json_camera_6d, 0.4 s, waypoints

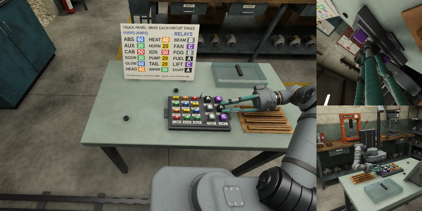R 315 2 718, -96 16 25, 29 59 75, 32. Base. Head 2 54. Camera 646, 0 -59 -81
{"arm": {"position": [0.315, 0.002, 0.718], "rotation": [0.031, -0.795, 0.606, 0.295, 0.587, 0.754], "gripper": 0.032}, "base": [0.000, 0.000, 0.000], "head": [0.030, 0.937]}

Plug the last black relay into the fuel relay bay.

{"arm": {"position": [0.315, 0.001, 0.716], "rotation": [0.030, -0.793, 0.608, 0.311, 0.586, 0.749], "gripper": 0.023}, "base": [0.000, 0.000, 0.000], "head": [0.028, 0.936]}
